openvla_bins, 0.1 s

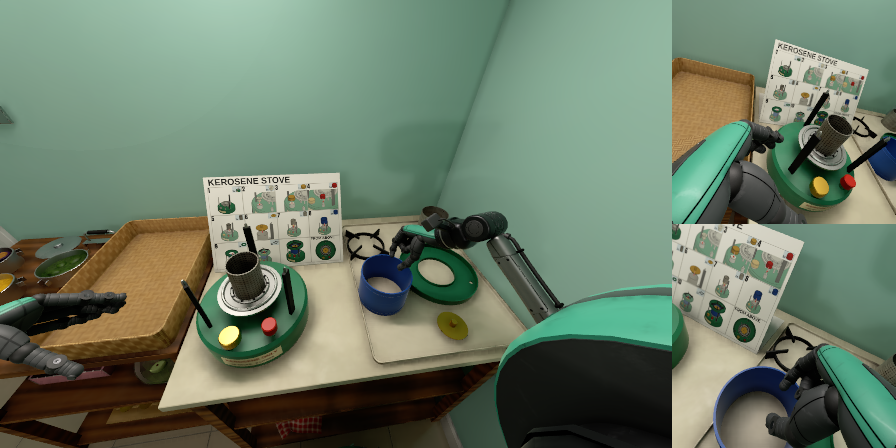R 158 91 580, -38 78 49, -26 -60 76, 17, tips 15 24 124, 15 69 125, 7 44 74, -10 40 66, -21 39 59. L -357 158 334, 77 37 51, 29 51 -81, 96, tips 15 12 123, 21 -106 124, 4 -106 125, -13 -107 122, -28 -104 102. Base. Head -23 35. Camera 580, 2 -79 -61

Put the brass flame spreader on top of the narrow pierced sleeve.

144 136 127 127 133 141 46 128 128 128 128 128 128 128 128 128 128 128 128 128 128 128 128 128 128 128 128 128 255 128 128 128 128 128 128 128 128 128 128 128 128 128 128 128 128 128 128 128 128
